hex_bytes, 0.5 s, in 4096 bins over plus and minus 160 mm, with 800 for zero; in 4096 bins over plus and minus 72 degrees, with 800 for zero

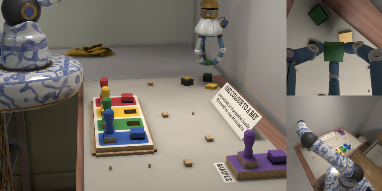R 219 398 1499, 0 100 2, 25 2 -97, 32, tips 0 -26 147, 22 12 146, -18 10 145. Base. Camera 507, 0 33 94, 100 0 0

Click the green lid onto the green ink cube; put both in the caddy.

9545A197F81A81947CE388008277F47DA7D97E68367E37E5800800800
